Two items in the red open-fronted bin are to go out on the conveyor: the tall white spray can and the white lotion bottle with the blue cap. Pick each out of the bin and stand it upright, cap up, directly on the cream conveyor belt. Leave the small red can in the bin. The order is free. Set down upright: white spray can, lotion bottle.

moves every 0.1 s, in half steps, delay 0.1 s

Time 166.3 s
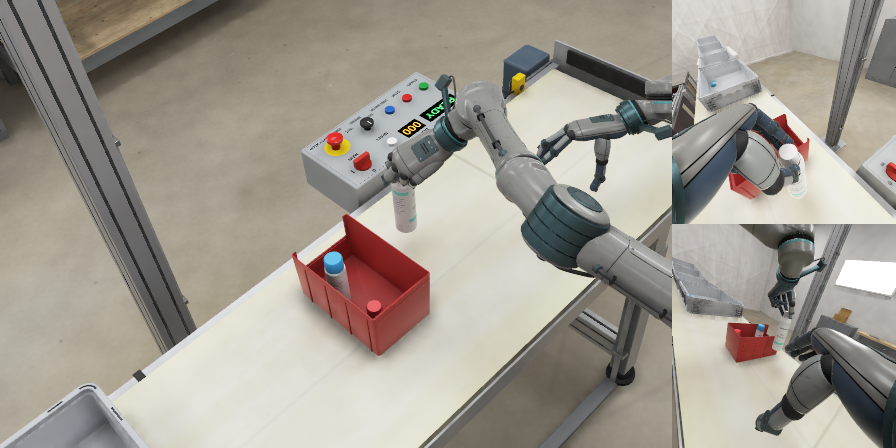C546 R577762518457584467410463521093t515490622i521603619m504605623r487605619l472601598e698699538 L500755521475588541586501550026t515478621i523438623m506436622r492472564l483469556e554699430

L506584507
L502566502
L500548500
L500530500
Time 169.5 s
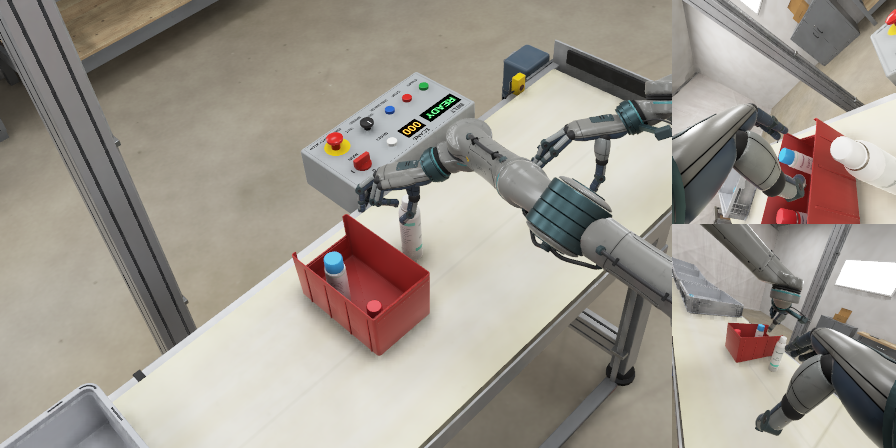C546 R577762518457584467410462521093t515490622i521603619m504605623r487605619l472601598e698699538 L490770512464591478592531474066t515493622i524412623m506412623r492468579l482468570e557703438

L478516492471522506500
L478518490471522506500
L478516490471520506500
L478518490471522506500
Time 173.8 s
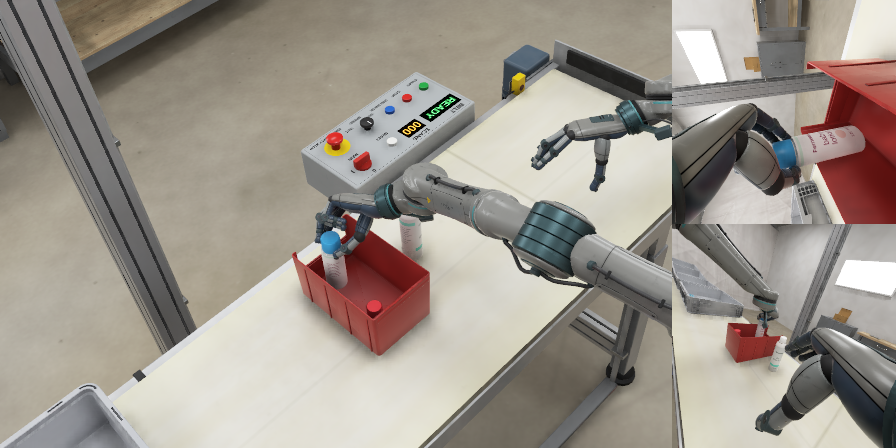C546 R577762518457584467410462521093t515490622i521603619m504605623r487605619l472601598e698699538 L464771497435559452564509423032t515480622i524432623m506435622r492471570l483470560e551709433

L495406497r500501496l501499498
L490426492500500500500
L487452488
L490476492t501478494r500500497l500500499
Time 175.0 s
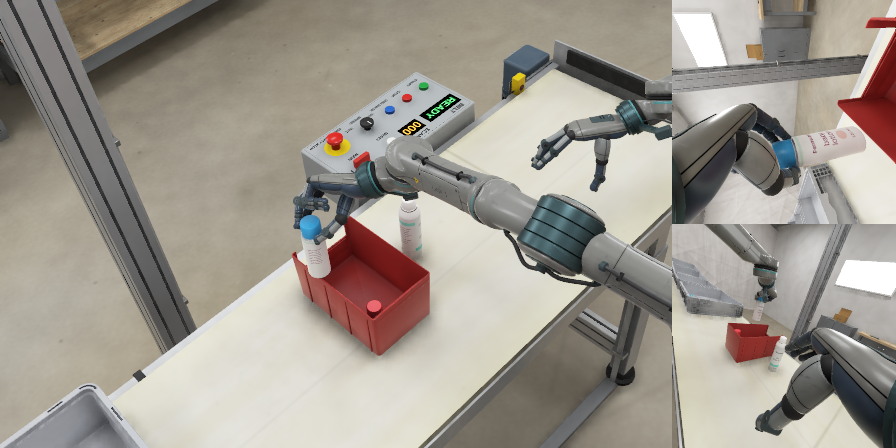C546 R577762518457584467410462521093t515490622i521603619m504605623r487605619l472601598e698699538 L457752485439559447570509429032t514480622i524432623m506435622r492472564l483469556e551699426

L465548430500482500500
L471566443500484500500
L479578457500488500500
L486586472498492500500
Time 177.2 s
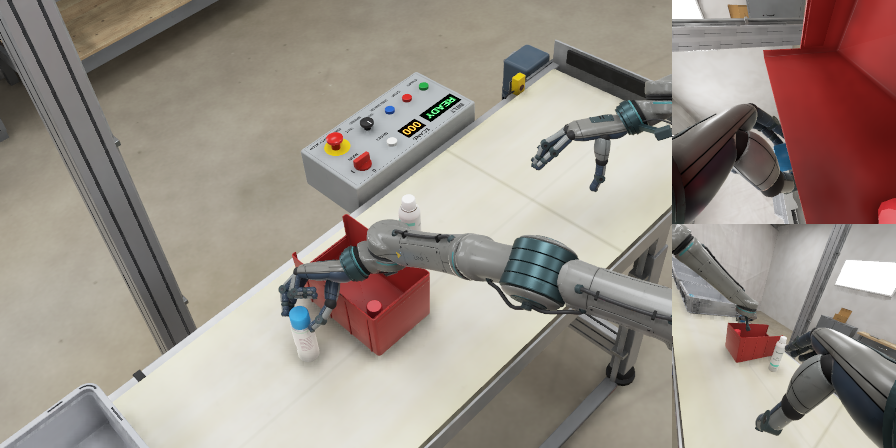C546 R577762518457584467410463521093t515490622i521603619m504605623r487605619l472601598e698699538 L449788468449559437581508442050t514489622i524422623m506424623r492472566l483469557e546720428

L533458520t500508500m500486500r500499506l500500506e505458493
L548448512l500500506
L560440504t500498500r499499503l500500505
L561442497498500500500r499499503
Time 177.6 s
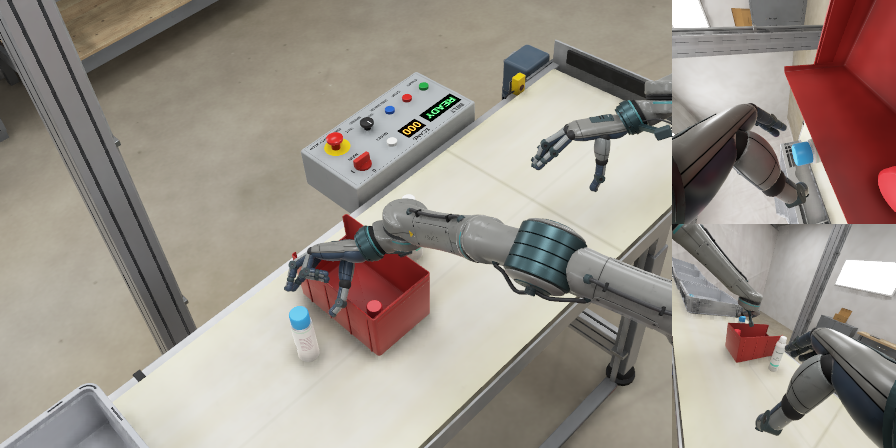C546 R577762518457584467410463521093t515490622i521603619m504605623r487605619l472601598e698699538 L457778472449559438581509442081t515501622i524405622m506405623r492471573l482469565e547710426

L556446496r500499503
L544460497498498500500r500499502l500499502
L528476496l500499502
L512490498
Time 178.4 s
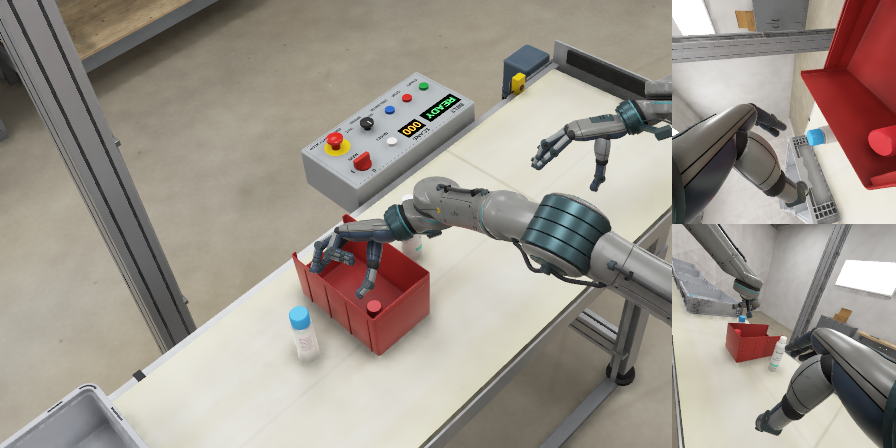C546 R577762518457584467410462521093t515490622i521603619m504605623r487605619l472601598e698699538 L469767471448558437581508442080t515500622i524405622m506405623r491469578l482468570e552695422

hold
hold
hold
hold
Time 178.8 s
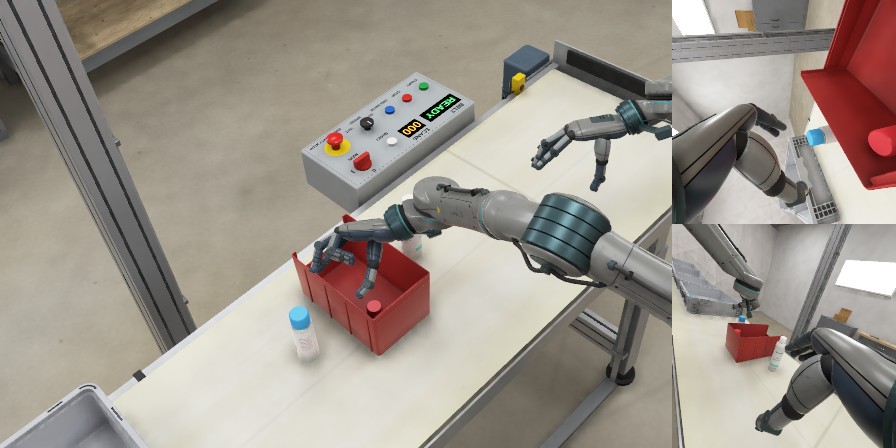C546 R577762518457584467410462521093t515490622i521603619m504605623r487605619l472601598e698699538 L469767471448558437581508442080t515500622i524405622m506405623r491469578l482468570e552695422

hold
hold
hold
hold
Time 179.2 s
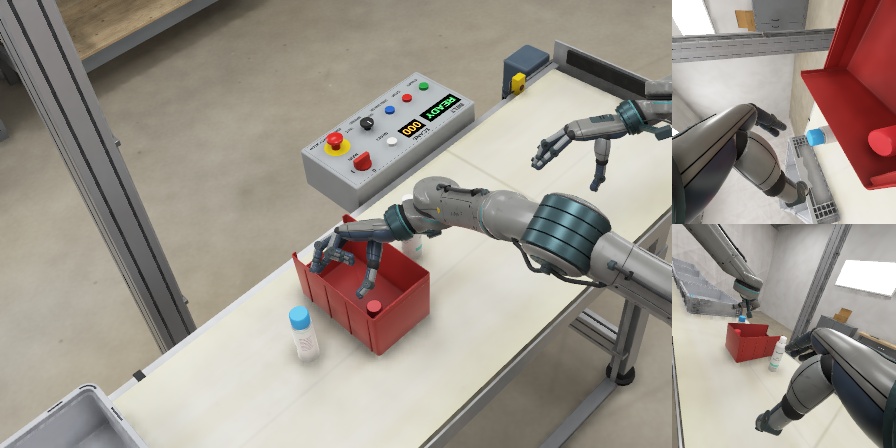C546 R577762518457584467410462521093t515490622i521603619m504605623r487605619l472601598e698699538 L469767471448558437581508442080t515500622i524405622m506405623r491469578l482468570e552695422

done
